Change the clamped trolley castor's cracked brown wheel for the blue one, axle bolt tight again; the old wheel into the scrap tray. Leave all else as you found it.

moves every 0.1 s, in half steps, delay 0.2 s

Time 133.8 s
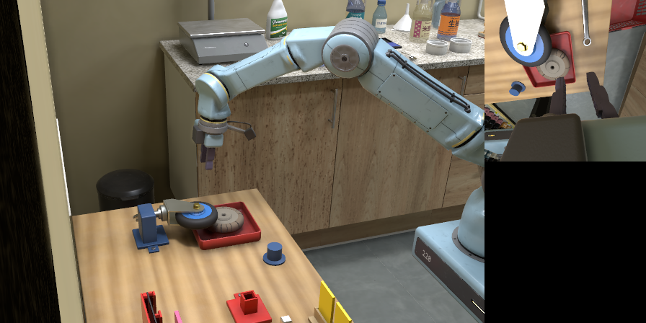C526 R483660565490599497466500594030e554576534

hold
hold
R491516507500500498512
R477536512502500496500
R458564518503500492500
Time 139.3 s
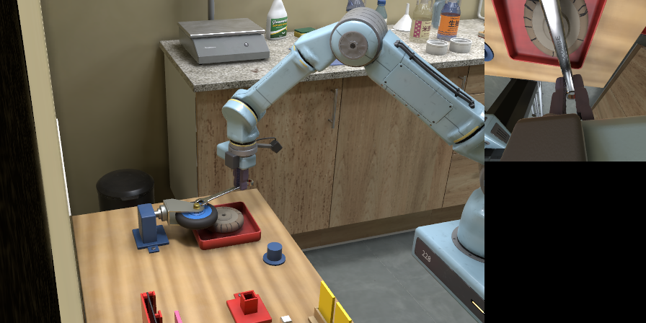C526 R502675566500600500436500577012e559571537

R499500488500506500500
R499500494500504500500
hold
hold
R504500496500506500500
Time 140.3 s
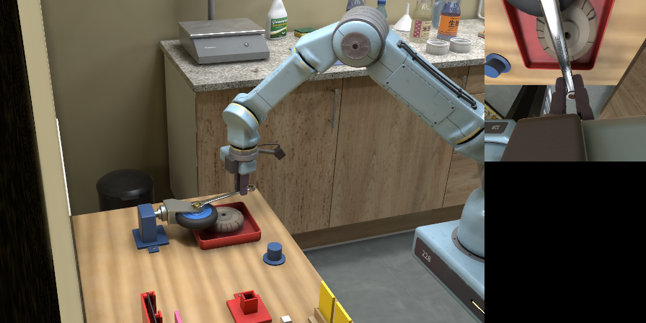C526 R503675559500600500450500587012e558570532

R513498465500532500500
R511500465498532500500
R507500465498530500500
R505500465498530498500
R503500468498526498500
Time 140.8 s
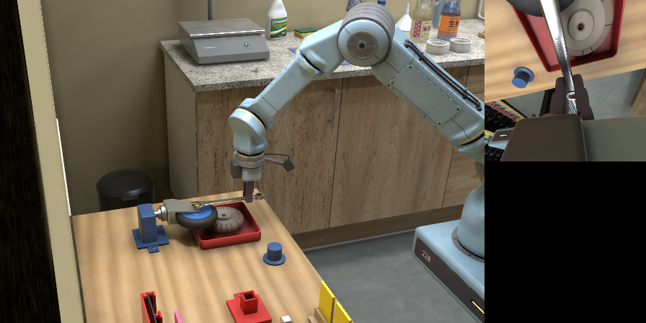C526 R507675550499600500479500598012e559566523

R501500470498524500500
R501500472500522500500
R499500474500518500500
R500500480498514500500
R499500486498508500500
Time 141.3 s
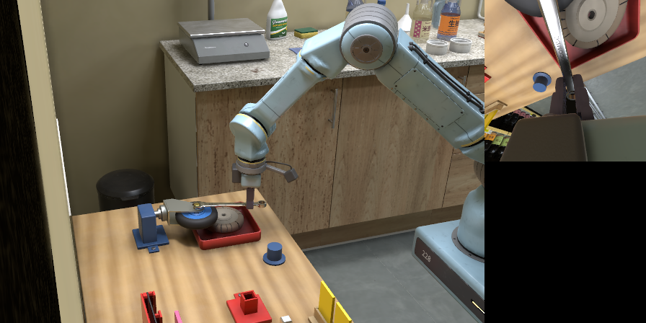C526 R507675543500600501502499600012e559566516

R499500486
hold
hold
R501502492496498498500
R502502498496492498500
R500500504498486500500
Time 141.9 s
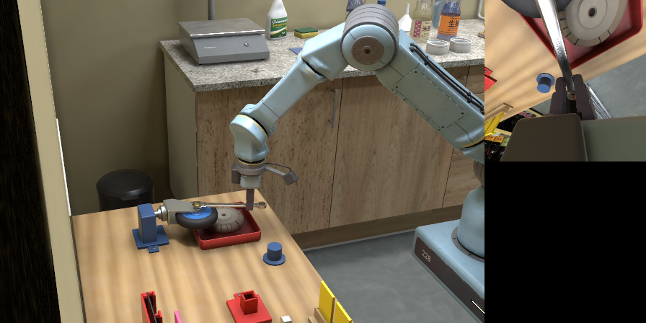C526 R507675542500600501507499600012e559565514

R501500510500486500500
R503500510500490500500
R509500507
R517500506500498500500
R525500508
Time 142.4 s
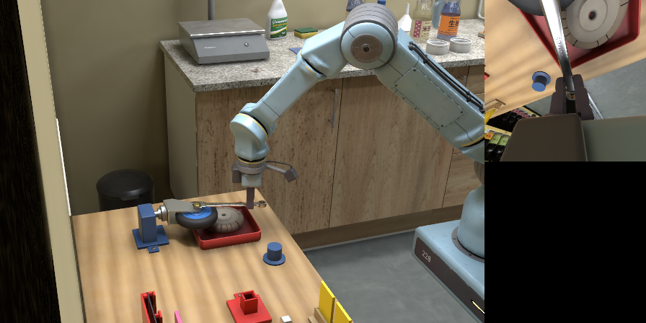C526 R507675544500600500498500600012e559565517

R525500508
R521498506
hold
R502500502
hold
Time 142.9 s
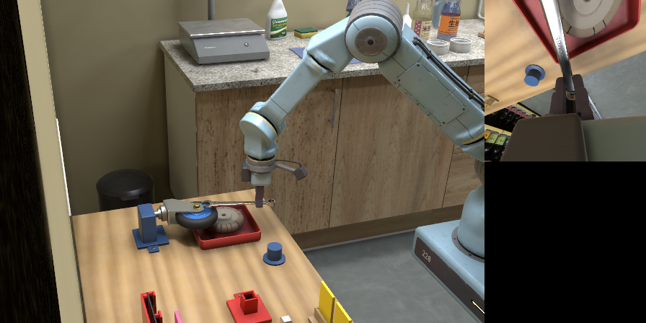C526 R513675546500600500497500600012e561563519

hold
R500494500
R494488503
R479480514500496500500
R460476526500492500500
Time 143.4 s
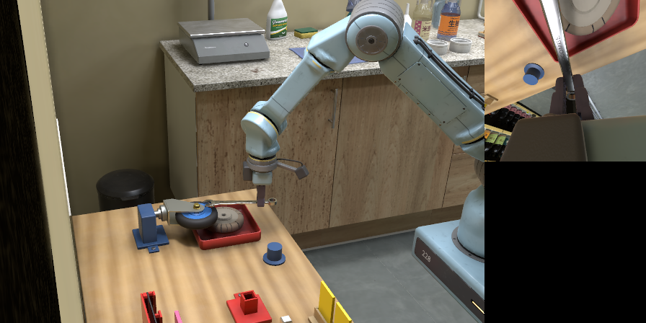C526 R513674546500600500497500600012e562563519

R439478538500490500500
R422482544500488502500
R412490549500486502500
R412496551500486500500
R418508548500486500500
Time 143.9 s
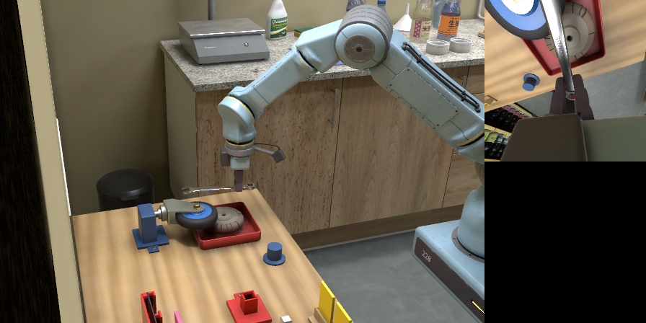C526 R498669555500600500488500599012e558568523

R422524544500486502500
R432546541500486502500
R441564536500486502500
R449568531500488502500
R455568529500488500500
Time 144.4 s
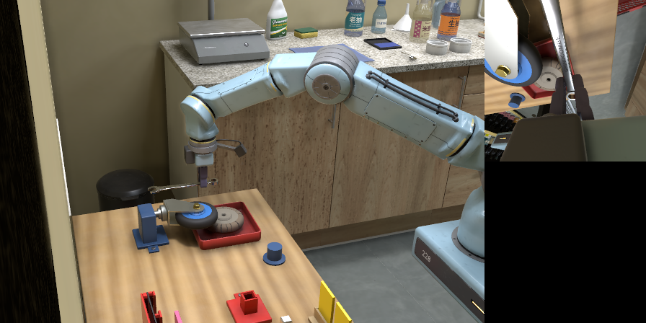C526 R477676568500600500475500597012e546590534

R464562522500490500500
R473560517500492502500
R483548510
R492534505
R498520502
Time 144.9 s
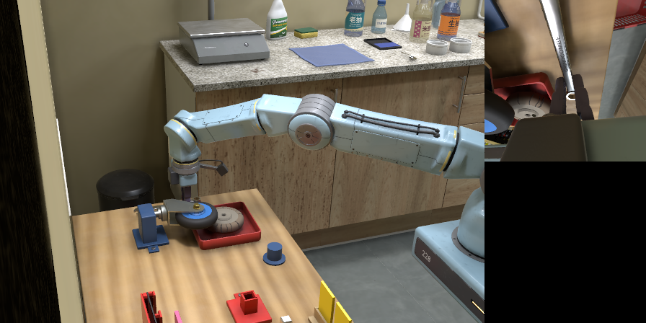C526 R467693574500600500466500594012e540619542

R498510500
R500504500
hold
hold
hold
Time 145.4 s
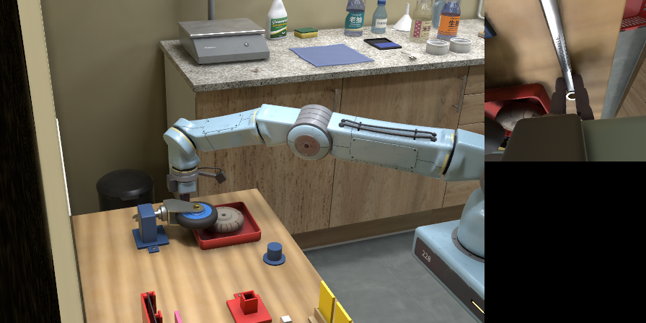C526 R467697574499600500466500594012e540626543

R500500500500500498518
hold
hold
R500500500
hold
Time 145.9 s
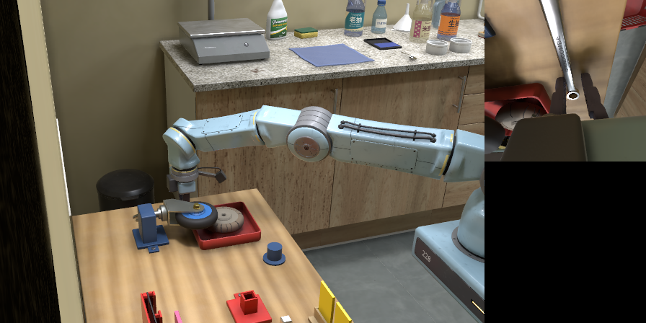C526 R467697575500600500466501594029e540627544

R500494498
R502484498
R502462496
R502442496
R504420498
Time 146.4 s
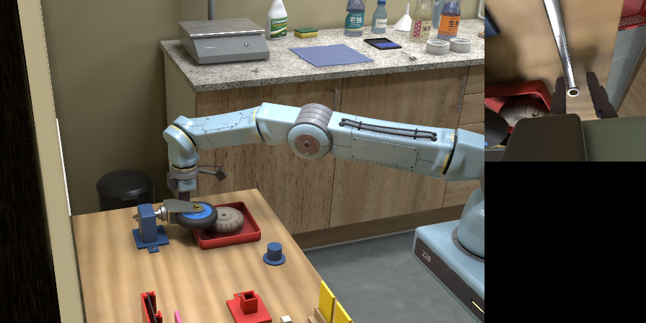C526 R467695574500600499466501594030e540625543

R512412497
R527422489
R541436484
R550442481
R564444478e539388464
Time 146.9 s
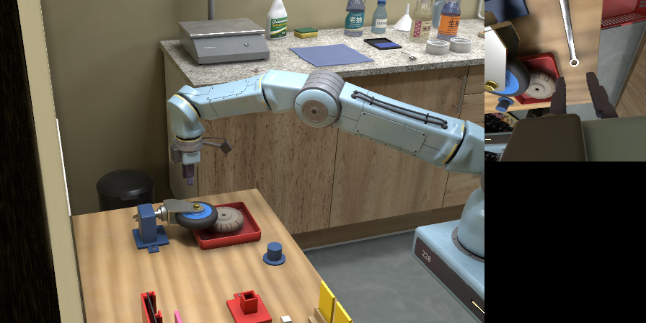C526 R471674572500600500466500594030e542605540

R572446473
R558460478
R537476488
R516490494500500500500
R506496497
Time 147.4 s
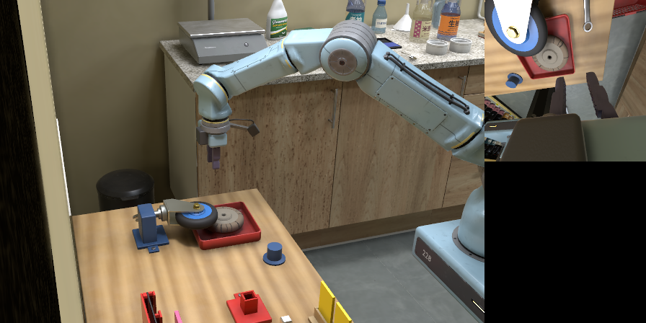C526 R487661567500600500466500594030e553577532

hold
hold
hold
hold
hold
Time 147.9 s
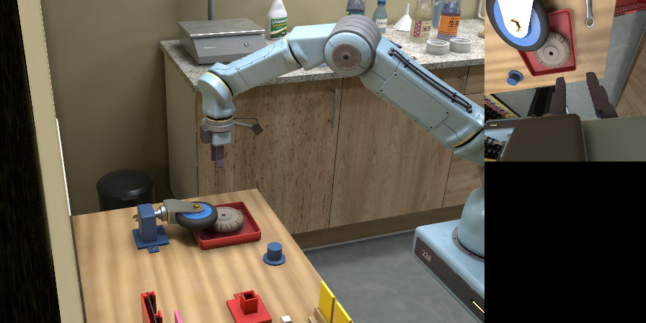C526 R488660566500600500466500594030e555574531

hold
hold
hold
hold
hold
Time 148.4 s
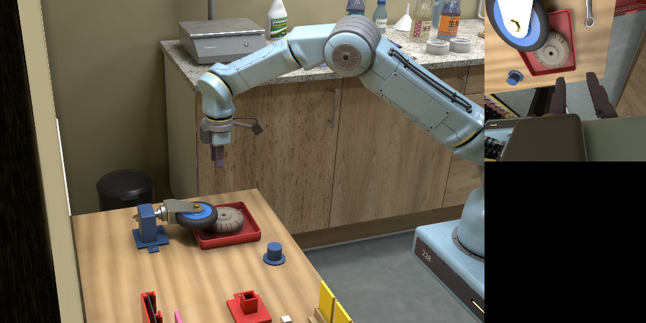C526 R488660566500600500466500594030e555574531

done
